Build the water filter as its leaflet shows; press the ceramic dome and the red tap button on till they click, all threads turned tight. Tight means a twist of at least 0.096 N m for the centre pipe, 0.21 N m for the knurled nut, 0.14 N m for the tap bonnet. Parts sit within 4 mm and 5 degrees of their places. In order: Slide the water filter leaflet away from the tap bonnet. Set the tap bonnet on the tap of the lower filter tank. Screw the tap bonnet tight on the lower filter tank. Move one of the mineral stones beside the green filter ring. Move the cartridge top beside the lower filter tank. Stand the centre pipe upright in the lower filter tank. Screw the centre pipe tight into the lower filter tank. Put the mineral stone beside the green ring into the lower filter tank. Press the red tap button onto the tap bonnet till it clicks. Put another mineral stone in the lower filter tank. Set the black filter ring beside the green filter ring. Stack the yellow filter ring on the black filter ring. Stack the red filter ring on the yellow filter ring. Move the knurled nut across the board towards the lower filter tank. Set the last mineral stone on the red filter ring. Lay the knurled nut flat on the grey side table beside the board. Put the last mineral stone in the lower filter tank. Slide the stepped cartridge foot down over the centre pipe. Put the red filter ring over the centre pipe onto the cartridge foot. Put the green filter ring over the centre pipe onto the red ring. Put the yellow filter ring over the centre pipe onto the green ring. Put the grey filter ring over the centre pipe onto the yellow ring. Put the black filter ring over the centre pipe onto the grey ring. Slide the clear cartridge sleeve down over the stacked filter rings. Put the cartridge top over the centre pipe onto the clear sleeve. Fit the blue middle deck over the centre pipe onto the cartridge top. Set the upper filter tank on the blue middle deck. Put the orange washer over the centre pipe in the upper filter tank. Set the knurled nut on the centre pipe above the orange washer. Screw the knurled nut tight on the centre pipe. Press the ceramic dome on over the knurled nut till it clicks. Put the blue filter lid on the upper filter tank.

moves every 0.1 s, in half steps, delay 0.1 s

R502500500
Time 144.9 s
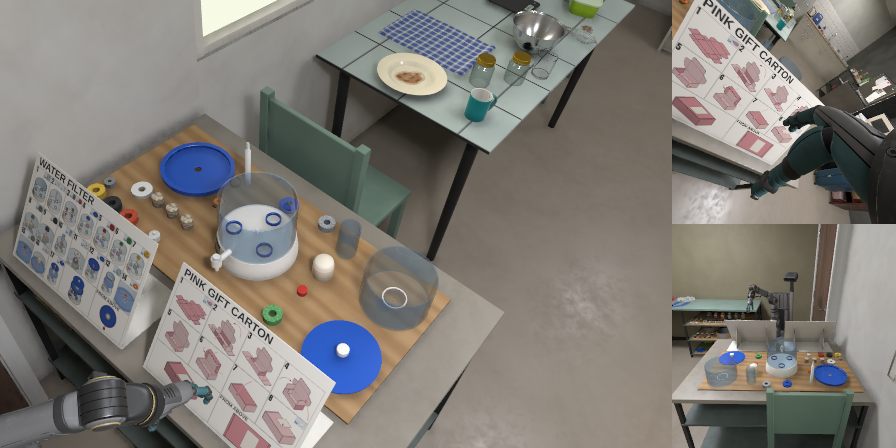C549 R455765358500600500581500559080t513490603i520589604m505590605e369758329

hold
Ri501500500
Rm501500500
Ri502500500m502500500
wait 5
R500498500
R500492500e500492500
R500482500e500482500
R502470500e500470500
R502460500e500458500
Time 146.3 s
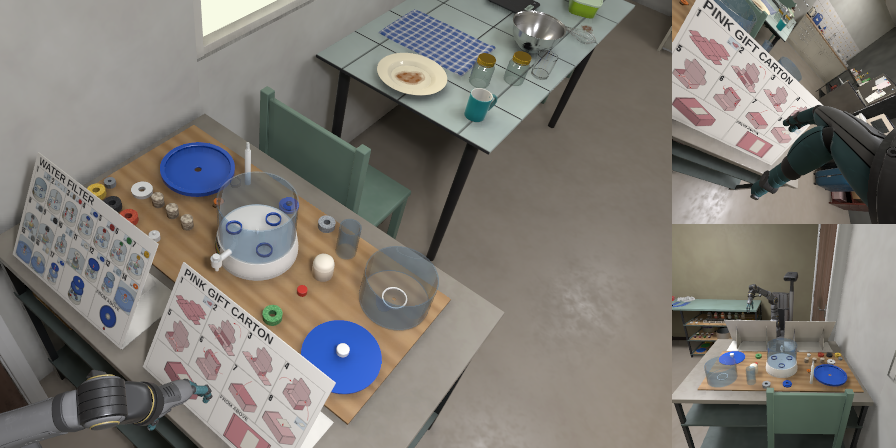C549 R455763358500600500581500559080t513490603i520589604m505590605e369757329

R502448500e502450500
R502438500e504446502
R502432500e507444505
R502436500e504444504
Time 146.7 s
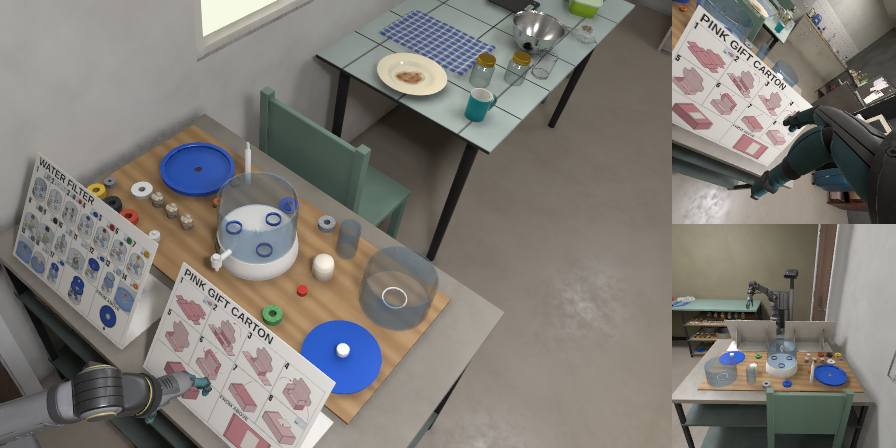C549 R455755358500600500581500559080t513490603i520589604m505590605e370750329

R502440500e502444502
R502442500e500444500
R500442500e500442500
R502442500e500442500
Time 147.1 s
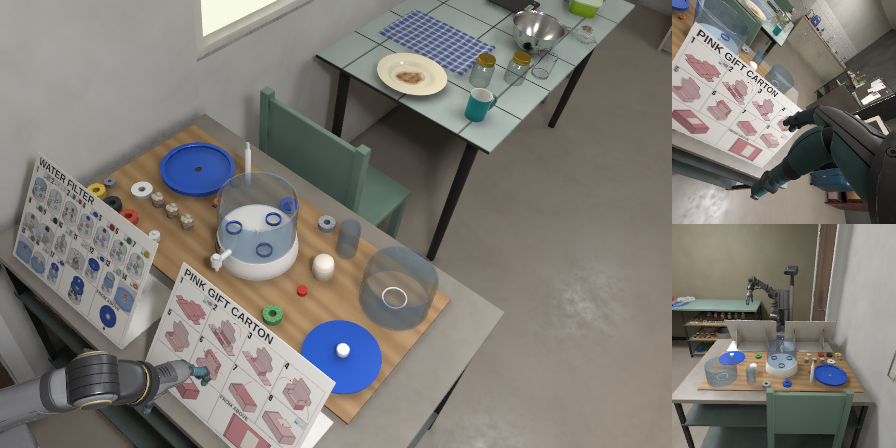C549 R455745358500600500581500559080t513490603i520589604m505590605e370741330

R502440500e500442500
R502442500e500442500
R502444500e498442498
R500444500e500442500
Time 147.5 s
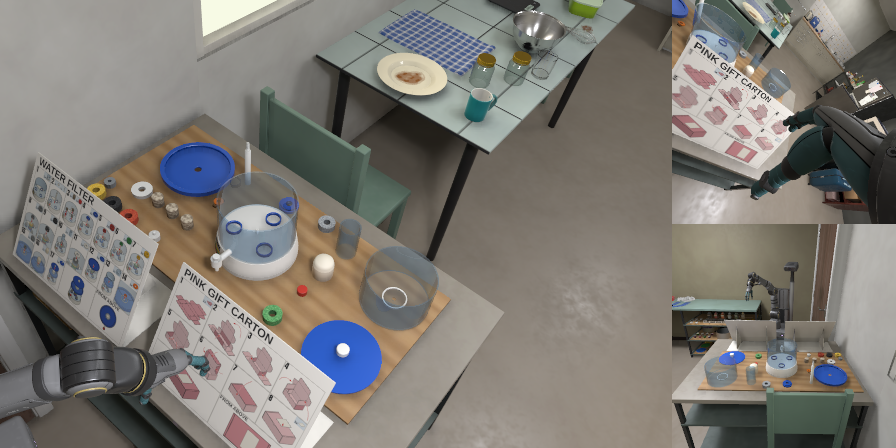C549 R455736358500600500581500559080t513490603i520589604m505590605e370732330

R500444500e500442500
R500444500e500444500
R502444500e500444500
R502442502e502444500
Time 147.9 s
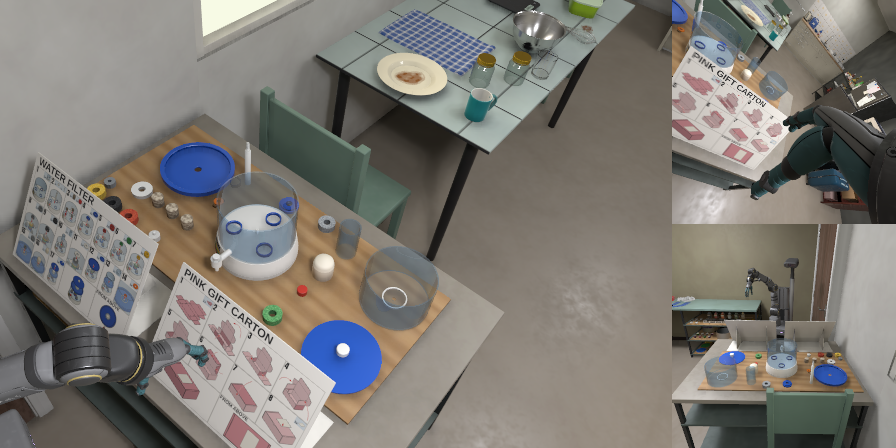C549 R455727358500600500581500559080t513490603i520589604m505590605e370723330

R502442502e500442500
R502442500e500442500
R502444500e498442500
R502444500e500442500
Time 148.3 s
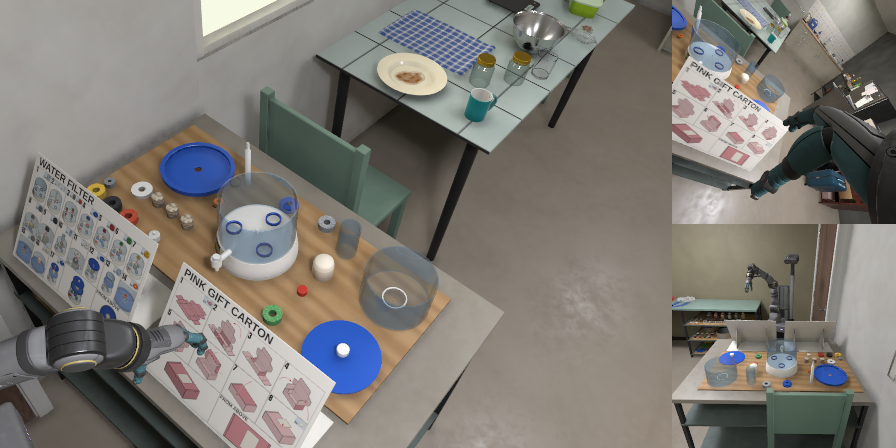C549 R455718358500600500581500559080t513490603i520589604m505590605e370714330

R502444500e500442500
R502442500e500442500
R502442500e500442500
R500440500e500442500
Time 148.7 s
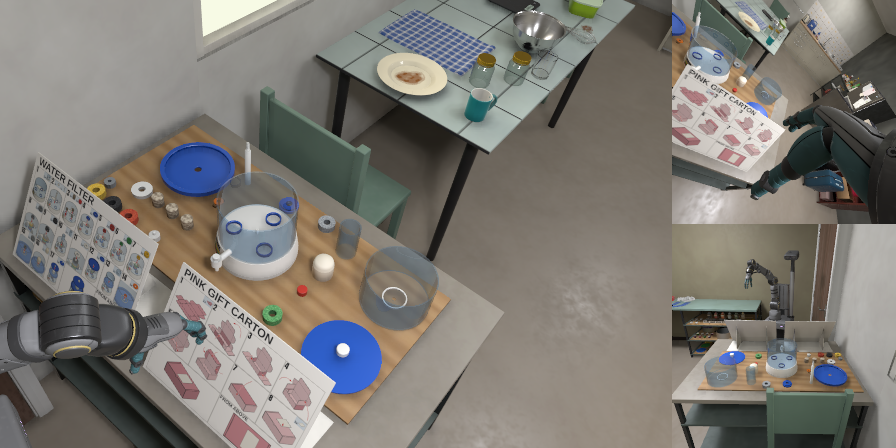C549 R455710358500600500581500559080t513490603i520589604m505590605e370705330

R500442500e500442500
R502444500e500442500
R502442500e500442500
R502444500e500442498
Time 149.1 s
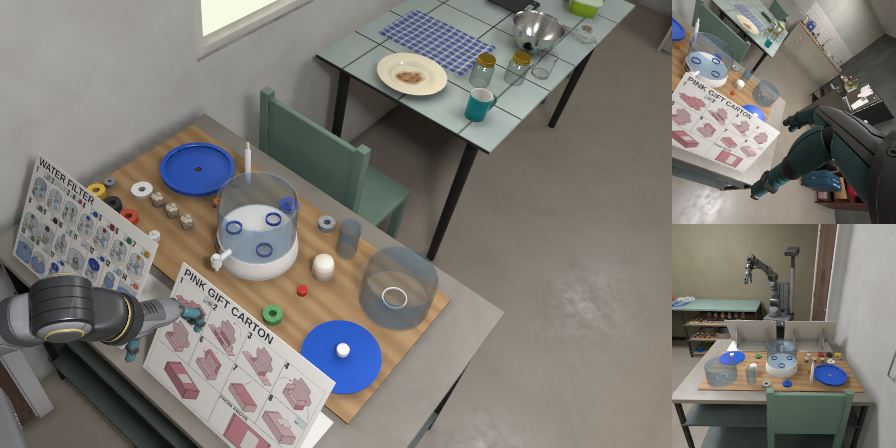C549 R455701358500600500581500559080t513490603i520589604m505590605e370696330

R502448500e496442496
R502458502e491444495
R502470500e494458497
R502482500e496474498
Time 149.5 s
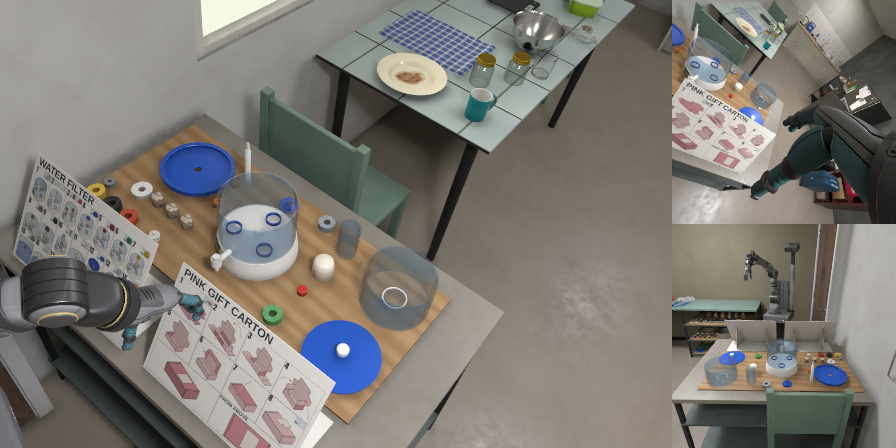C549 R455693358500600500581500559080t513490603i520589604m505590605e370687330

hold
hold
hold
hold
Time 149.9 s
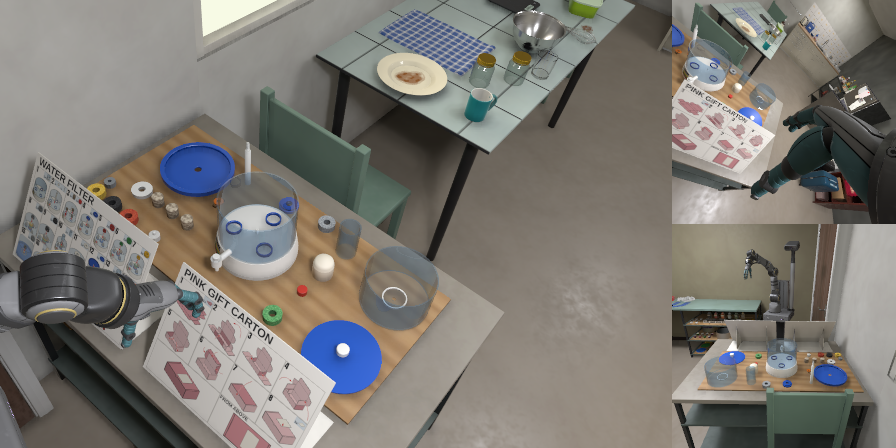C549 R455691358500600500581500559080t513490603i520589604m505590605e369684329

B501501501
B509505508
B521513520
B533522533
B543530543
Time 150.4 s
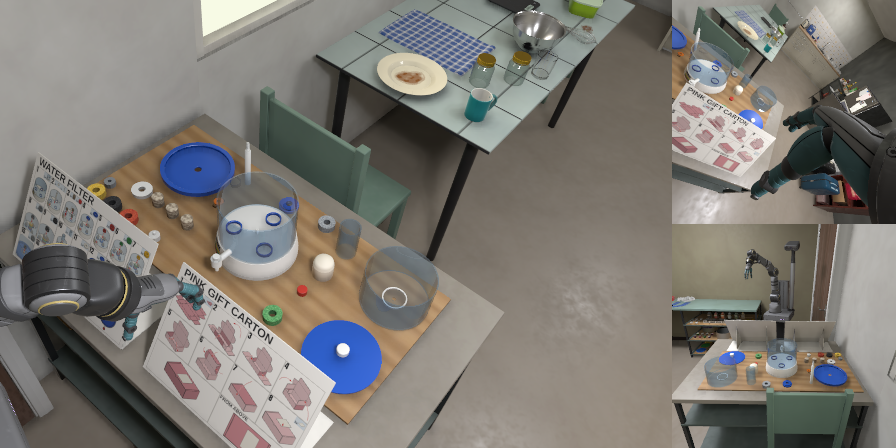C549 R455691363500600501579499561080t513490603i520589604m505590605e371684334

B549534549
B551535551
B549534549
B544530544
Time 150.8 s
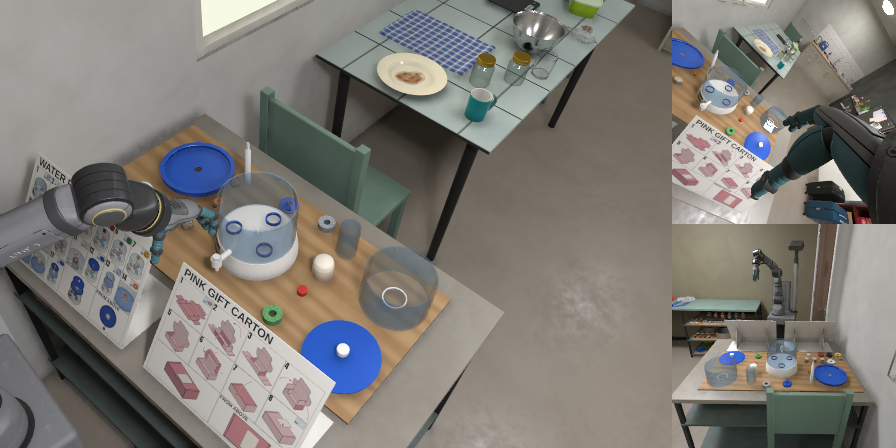C549 R456691395500600500572500569080t513490603i520589604m505590605e376684358

B535524535
B523515524
B511507511
hold
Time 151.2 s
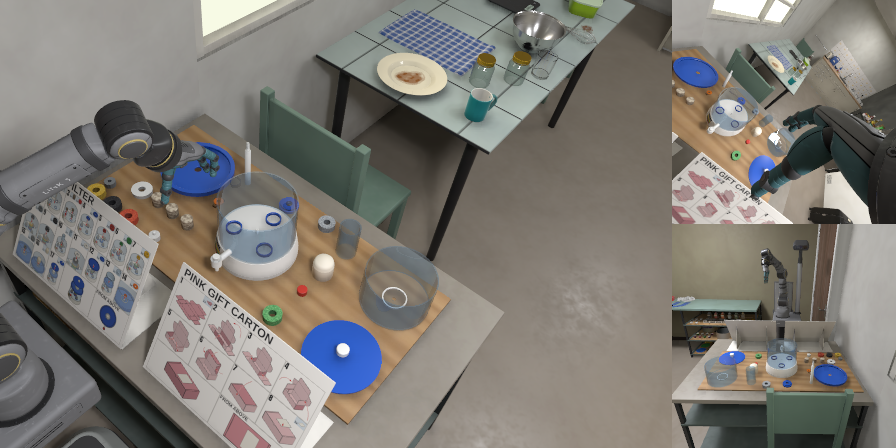C549 R453692429500600500563500578080t513490603i520589604m505590605e378684377

hold
hold
hold
hold
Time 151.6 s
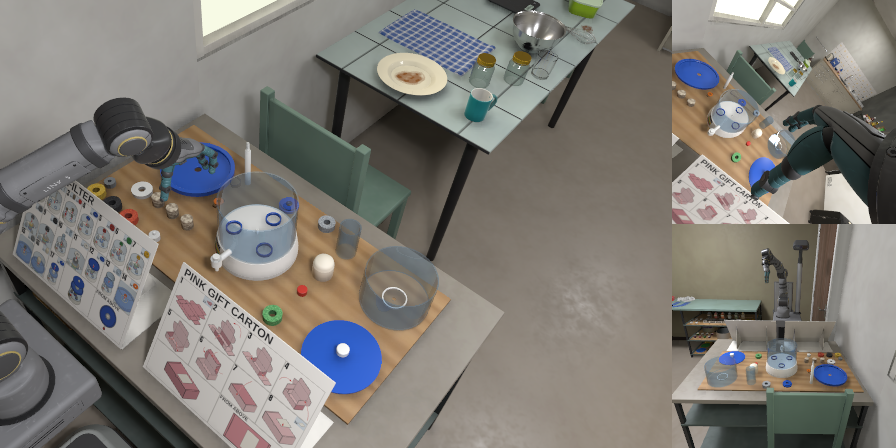C549 R453691428500600500563500578080t513490603i520589604m505590605e378684378

hold
hold
B504500500
B508500500
B508500500
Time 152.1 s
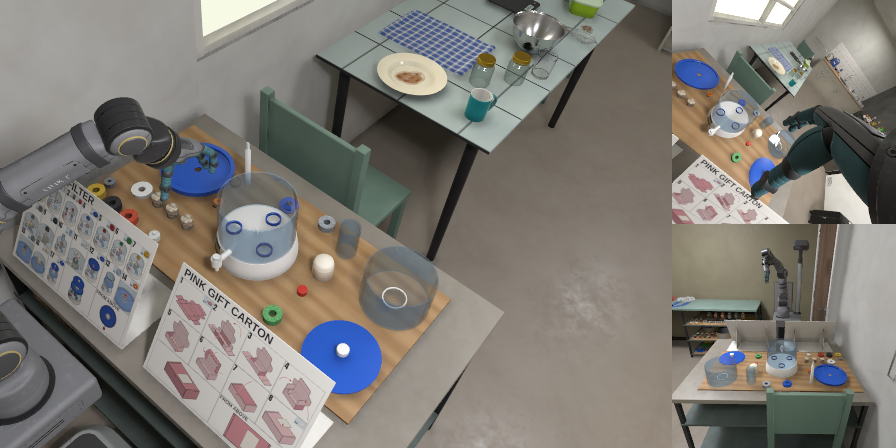C549 R453691429500600500563500578080t513490603i520589604m505590605e378684379

hold
hold
hold
hold
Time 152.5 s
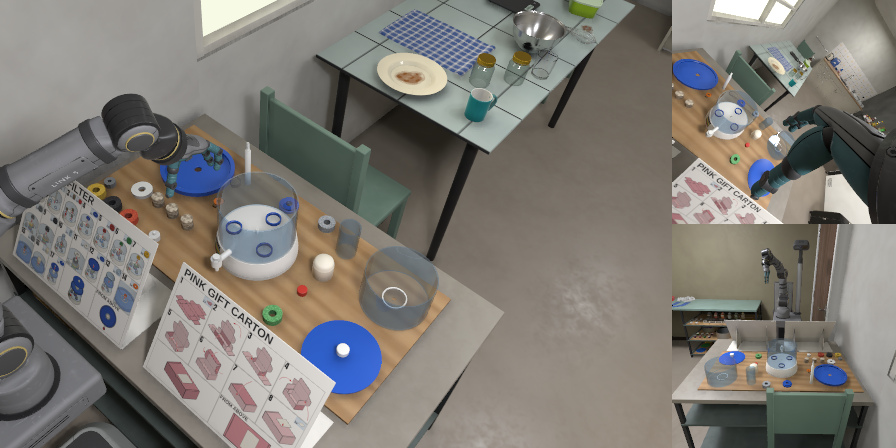C549 R454691431500600500563500578080t513490603i520589604m505590605e379684380

hold
R485506508498500502500t500503501i500494501m500497500
R464512516495500505500t500508501i500489501m500491500
R433522528491500507500t500511501i500486501m500488500
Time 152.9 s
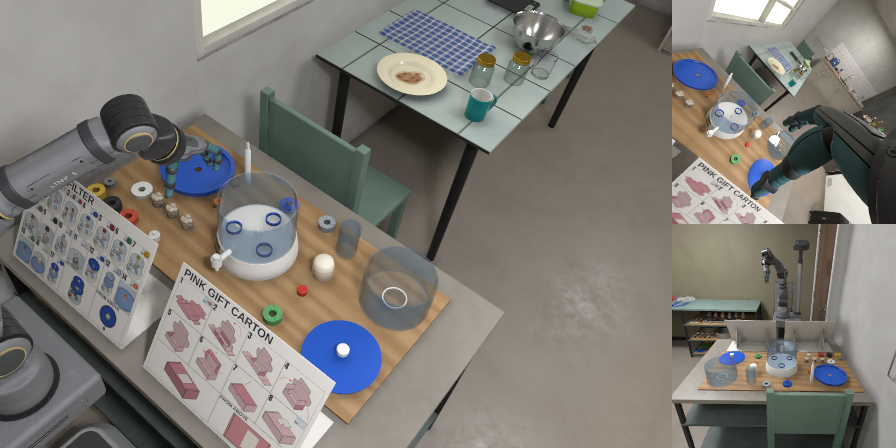C549 R454691431500600500563500578080t513490603i520587605m505589605e379684380

R410528539487500510500t500512500i500488500m500488500
R393534547483500512500t500511500i500489500m500488500
R381538552482500514500t500511500i500490500m500488500
R374542555480500516500t500512500i500496500m500488500
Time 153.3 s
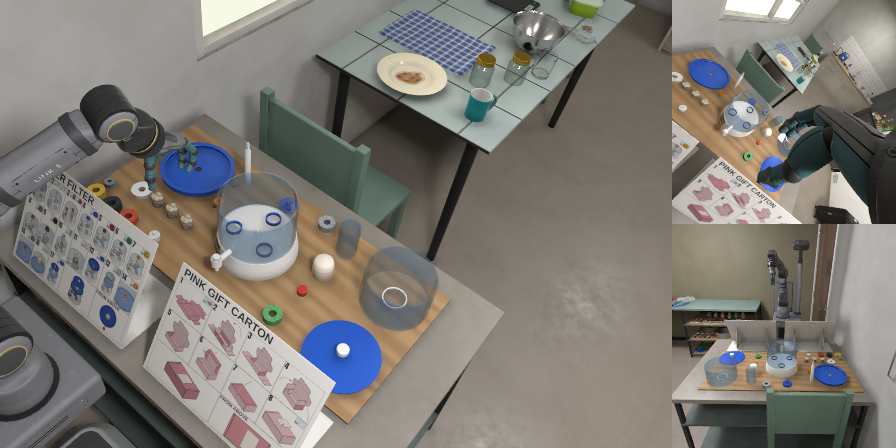C549 R442695436496600494562507578056t513504605i520571606m505574605e374684376

R371542553480500516500t500505500i500495500m500495500
R369542554480500516500t500504500m500496500
R371544553480500516500t500499500i500499500m500499500
R372544555480500516500t501511498i500495499m500494498
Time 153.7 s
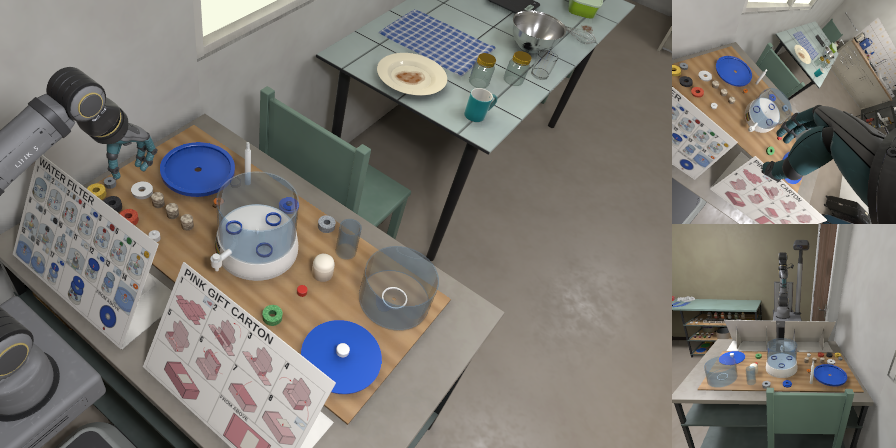C549 R424701443488598485562519577039t513513605i520565606m505565605e371684374

R374542555482500516500t500501500i500499500m500499500
R383540550484500514500t500508499i500495499m500496499
R396534542486500514500t499498501i500501500m500502501
R417526534487500512500
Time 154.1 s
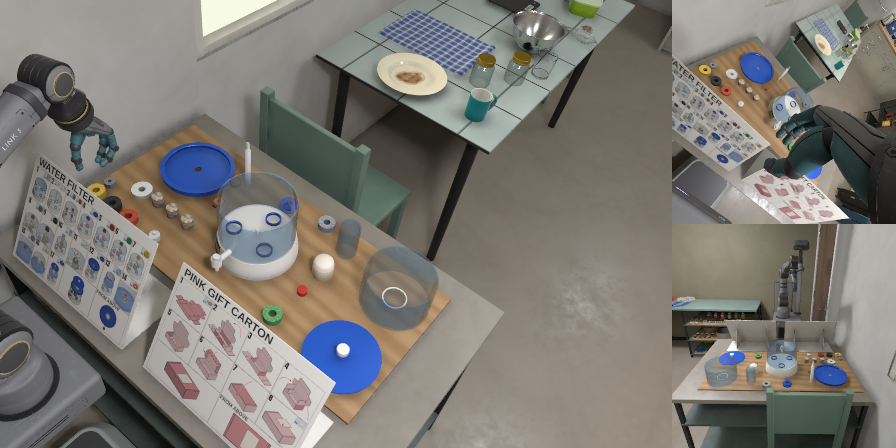C549 R402708452479594474559533573030t513518604i520561605m505561605e371684376

R441520525491500509500
R464512516
hold
hold
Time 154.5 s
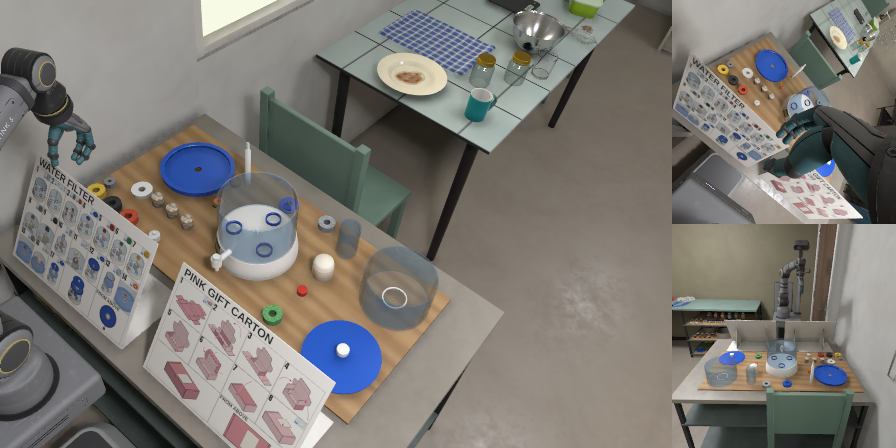C549 R390712457475592469557540571033t512517605i520562605m505563605e372684379

hold
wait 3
R504498500
R506498499
hold
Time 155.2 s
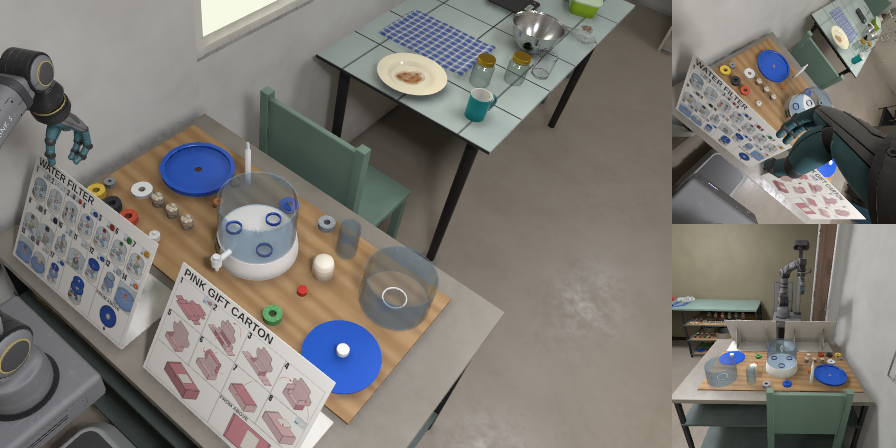C549 R389712457474591468557541571033t512517605i520562605m505563605e372684379

hold
hold
hold
R501516510498500500500
R503532522
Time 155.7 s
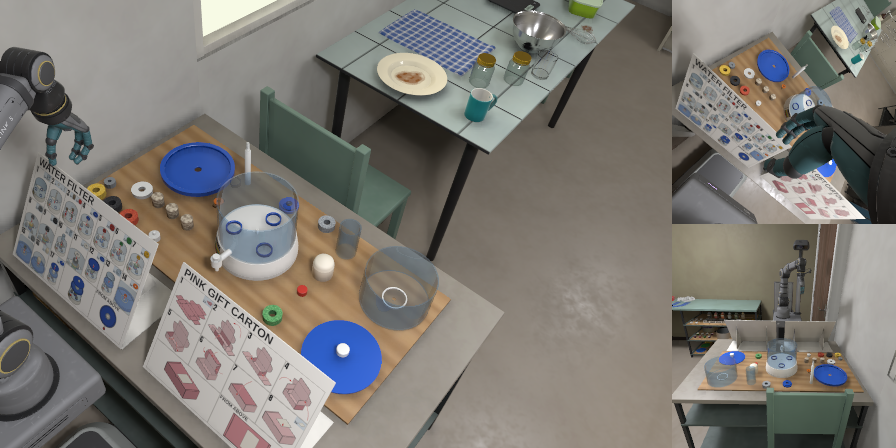C549 R389712457474591469557541571033t512517605i520562605m505563605e372684379

R502558538496498502500
R502576550
R501594560496498504500
R500604566495500505500
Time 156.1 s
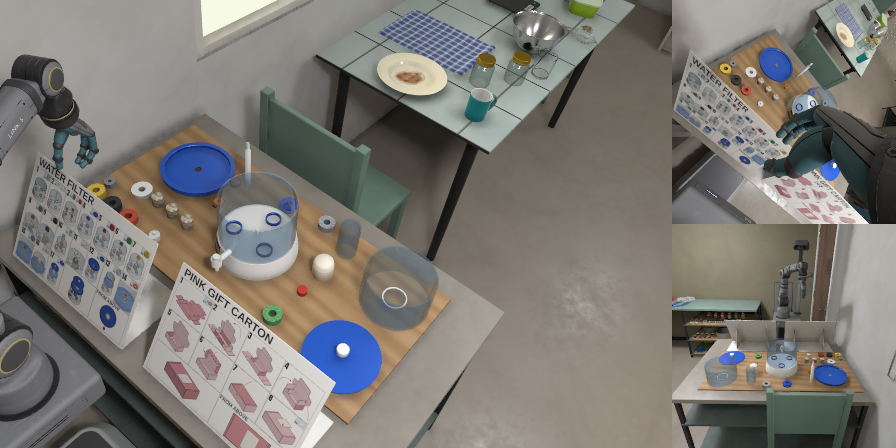C549 R389721463474591467556542571033t512517605i520562605m505563605e373684383

R500610570495500505500
R501612572495500505500
R501612572496498504500
R501610572496498504500
